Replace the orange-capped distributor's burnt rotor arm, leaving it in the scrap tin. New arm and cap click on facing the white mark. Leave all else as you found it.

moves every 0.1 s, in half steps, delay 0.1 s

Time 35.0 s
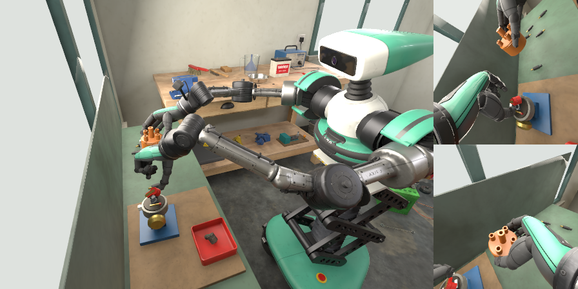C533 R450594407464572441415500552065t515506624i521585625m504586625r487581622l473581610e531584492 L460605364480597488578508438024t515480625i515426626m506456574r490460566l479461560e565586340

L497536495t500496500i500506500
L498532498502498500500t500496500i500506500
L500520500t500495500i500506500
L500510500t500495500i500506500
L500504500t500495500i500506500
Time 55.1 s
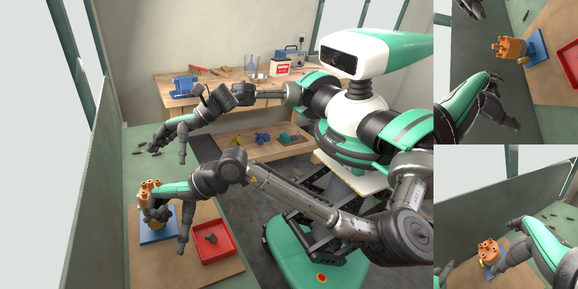C533 R467587376465575443415500552096t515487623i521604625m504606626r487607622l472604602e529579468 L474604323463578450575493434071t515512623i515394623m506457574r490460566l478461559e585591314

hold
hold
hold
hold
hold
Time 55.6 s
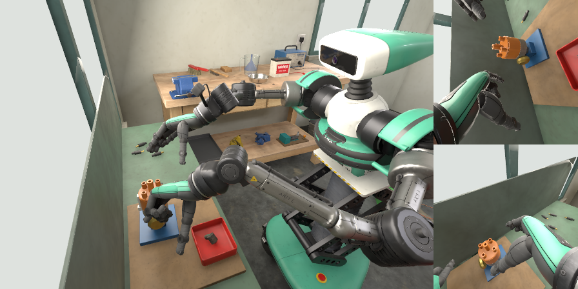C533 R467587376465575443415500552096t515487623i521604625m504606626r487607622l472604602e529579468 L474604323463578450575493434071t515512623i515394623m506457574r490460566l478461559e585591313

hold
hold
hold
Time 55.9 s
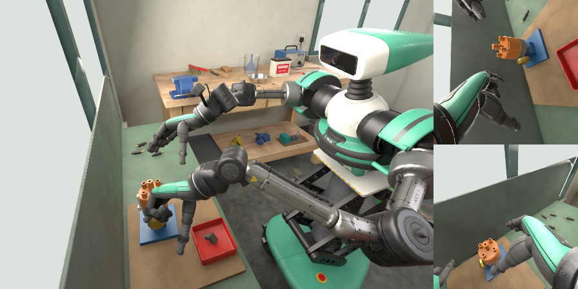C533 R467587376465575443415500552096t515487623i521604625m504606626r487607622l472604602e529579468 L474603323463578450575493434071t515512623i515394623m506457574r490460566l478461559e585591314

hold
hold
hold
hold
hold
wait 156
done
